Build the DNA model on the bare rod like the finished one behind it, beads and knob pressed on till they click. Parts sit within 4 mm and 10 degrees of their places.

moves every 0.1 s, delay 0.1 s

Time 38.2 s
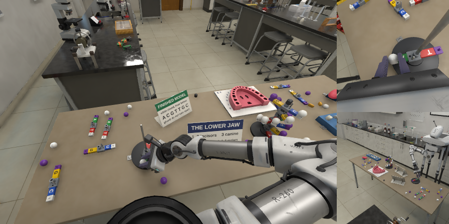C546 R474650318433573512515497599027e580563273 E487546

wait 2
R501502501
R501504501500501500510
R501504501
hold
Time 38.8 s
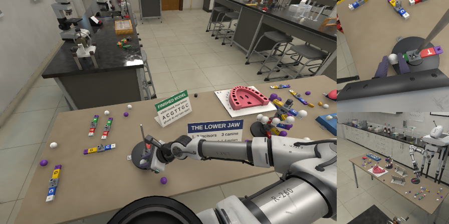C546 R474651318433573513515497599027e580563273 E487546

hold
hold
hold
R502495500
R504490500500500500510
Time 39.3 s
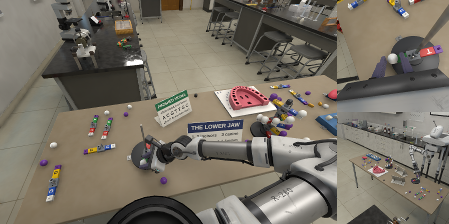C546 R474652318433573513516497599037e580563273 E487546

R508483499500501500500
R514478500500502499500
R526476503499505495500
R538476506498508492500
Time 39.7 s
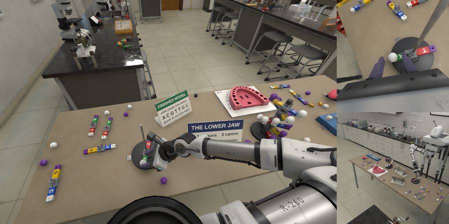C546 R477645318434574514517497598047e582560266 E487546

R548478509497510489500
R553481510496510488500e500482462
R556483511495510487500e503498464
R558484511495511487500e503506468
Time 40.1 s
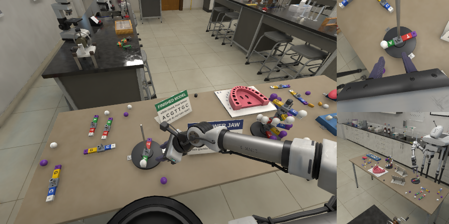C546 R496636321447583518529497596047e582548252 E487546

R559485511495511487500e500500475
R558486511495511488500e500499480
R558488511495511489500e499499487
R558489511494510490500e499495491
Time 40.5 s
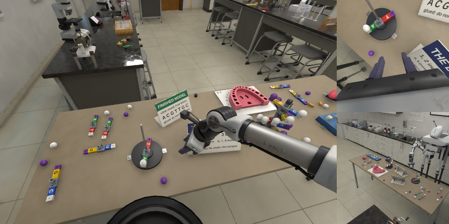C546 R520629325465592518543498590047e582549240 E487546

R559489510494511491500e500503495
R558489510495511491500e500502497
R558491509495511493500
R558491509496511495500
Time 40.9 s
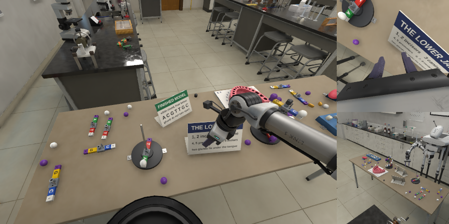C546 R544625329480597515557499582047e582550237 E487546

R558492509498512497500
R558494509500512499500
R557497510502513502500
R556499510505513505500
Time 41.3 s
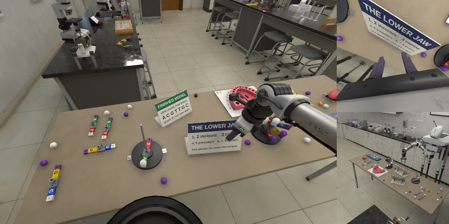C546 R568621332487598514569499572047e582549236 E487546

R551502510508513508500
R546505510511512509500
R539510511514511510500
R532514511515510510500
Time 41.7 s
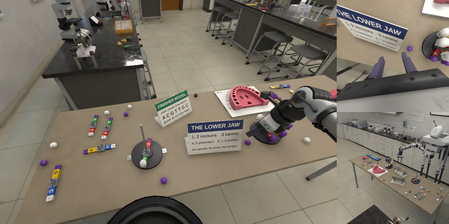C546 R589622336480594527581500558047e584559233 E487546

R526519513515510509500
R521524516514509508500
R516533520512509506500
R510539522509508504500
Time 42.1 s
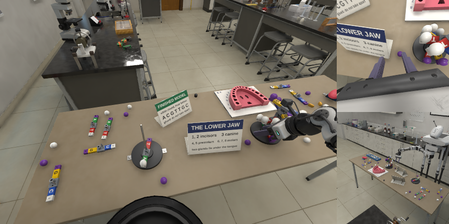C546 R601629341474583549588501547047e585575229 E487546

R504539520506507503500
R500534516503505501500
R499525510501503500500
R498515506500502500500
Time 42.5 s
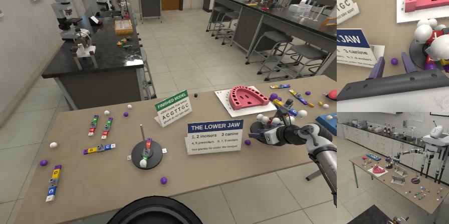C546 R604644349475577559592501538047e585588232 E487546

R500507502
hold
R500500500
hold
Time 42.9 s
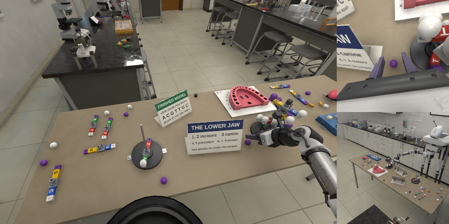C546 R604649350476577559593501536047e585590234 E487546

hold
R500502498
R499506497
R499512496501500500500
R498517495
R499520496
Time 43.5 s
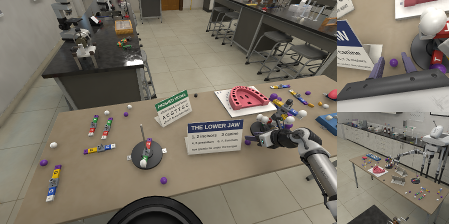C546 R603651349476577560593500537047e585591233 E487546

R499519498
R500515500
R500510500
hold
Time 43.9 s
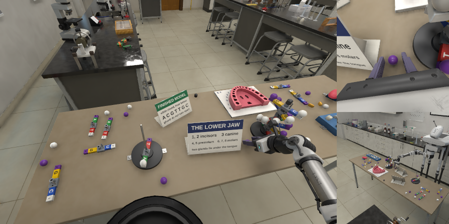C546 R603658348476576560593500537047e584595232 E487546

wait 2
R500500500500500500460
R500500500500500500460
R500500500500500500460
hold
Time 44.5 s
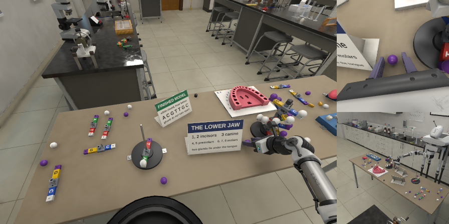C546 R603660348476576560593500537047e584596232 E487546

R500500500500500500460
R500500500500500500472
hold
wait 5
R500495500500500500508
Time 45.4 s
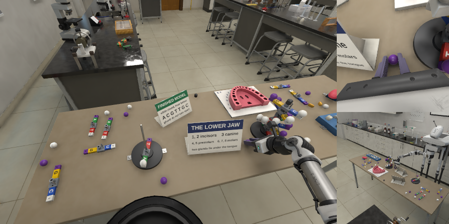C546 R603660348476576560593500537027e584596232 E487546

R500489500
R501479499500499500500
R501470497500497500500
R502459494500494500500
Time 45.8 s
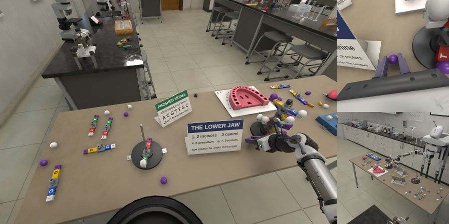C546 R603654348476576560593500537027e584594232 E487546

R502451491500491500508
R502446488500490500500
R501445487500489500500
R499444487500489500500
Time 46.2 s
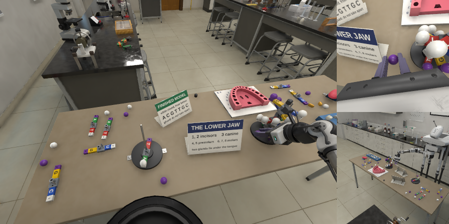C546 R604633344469577556588500548028e585585230 E487546

R496444488500488500500
R491445488501488501500
R485447489501488501500e500475502
R477450492501488501500
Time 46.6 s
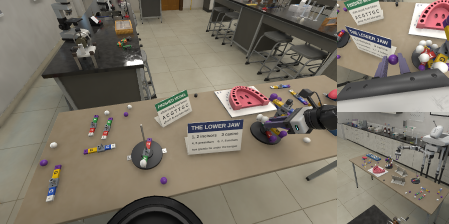C546 R601610339460576551579500562028e586575230 E487546

R468454495501488501500
R458463499502489502500
R451473502502490502500
R446485504501491502500
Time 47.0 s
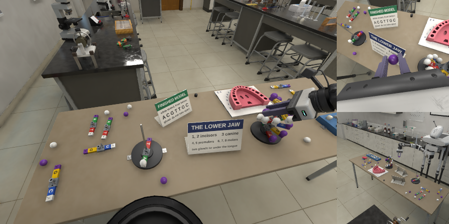C546 R587592338451574545568500574028e585567229 E487546

R443494506501492502500e500496501
R443502507501494502500
R444508507501495501500
R446514507500495501500
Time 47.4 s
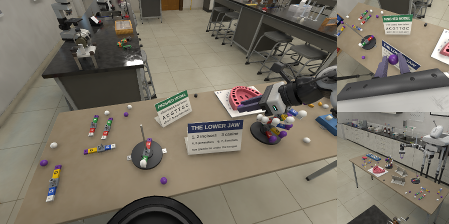C546 R563591341445573541560500580028e585566230 E487546

R447518506500495501500
R447521506500496501500
R448523505500496500500e501501513
R450526504500496499500
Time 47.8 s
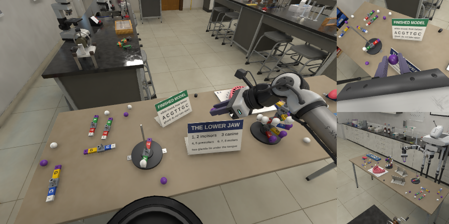C546 R541599344442572537554501584028e586568233 E487546

R451528504500496499500
R452529504500497499500
R453531504500497499500
R454533503499496499500
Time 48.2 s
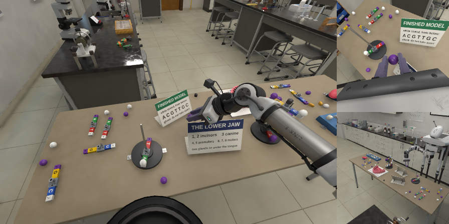C546 R521610346441573534550500587028e586568241 E487546

R454534502499496499500
R455534502499497499500
R456534502500497499500
R457535502500497498500
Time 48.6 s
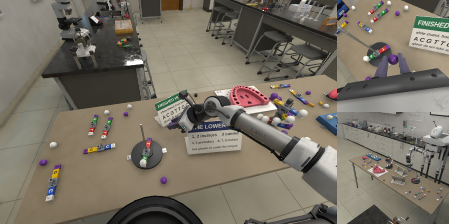C546 R502624347440575530545500589028e586568254 E487546

R460535502499497498500
R466531501499497498500
R474526501
R484519500500499499500
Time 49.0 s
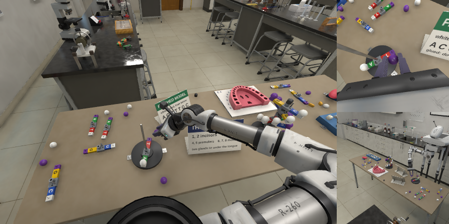C546 R487638348441576526541500591028e582569270 E487546

R491512500500499500500
R496506500
R499502500
hold
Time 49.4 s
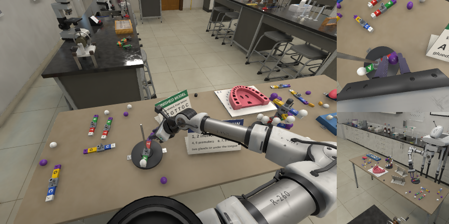C546 R483642348441576526540500592028e580570276 E487546

hold
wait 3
R496501501500500500490
R492503503
R487508505
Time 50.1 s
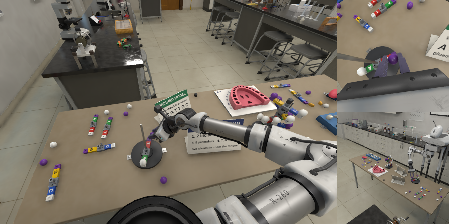C546 R482643348441576526540500592028e580570276 E487546

R486513506
R489515504
R495514502
R499512501
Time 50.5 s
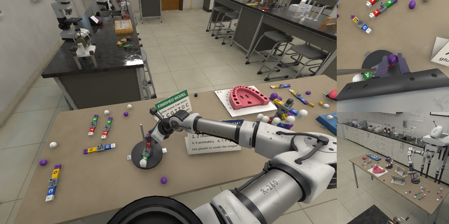C546 R477648350441576526540500592027e577571282 E487546

R500511500
R500510500498500500500
R500509500496500500500
R500512501496500500500
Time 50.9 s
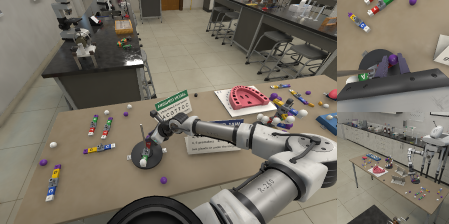C546 R477651351440576525540502592027e577574284 E487546

R500517501497500499500
R500521501
R501524501
R501524501
